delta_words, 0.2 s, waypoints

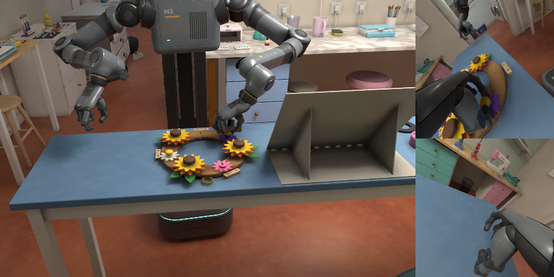R -384 519 1005, 1 100 -1, -43 -1 -90, 26, tips 17 17 107, 27 76 109, 6 43 75, -13 40 67. L 59 569 1029, 0 100 -1, 97 0 23, 8, tips 17 -29 107, 25 -63 109, 6 -45 64, -13 -42 57. Base. Camera 603, -1 49 87, 100 2 0

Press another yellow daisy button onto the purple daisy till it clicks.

R right 0 open 1t500500500i500500500m500500500r500500499 L down 6 close 8t501494498i499507497m500500500r500501500 B500500500
